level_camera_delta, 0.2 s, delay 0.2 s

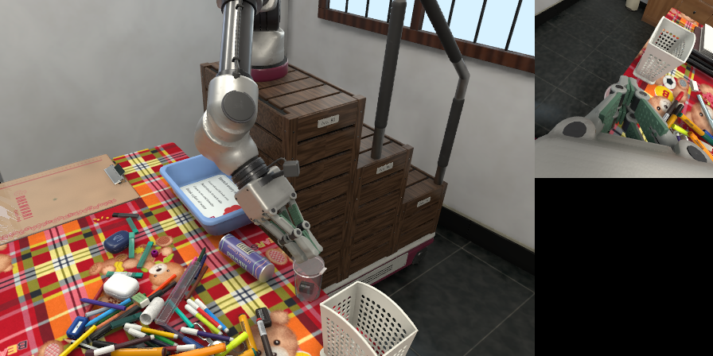R 67 512 570, 59 66 -46, -61 0 -79, 0. Camera 612, 0 54 84, 100 0 0

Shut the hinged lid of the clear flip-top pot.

R495480504500500499540
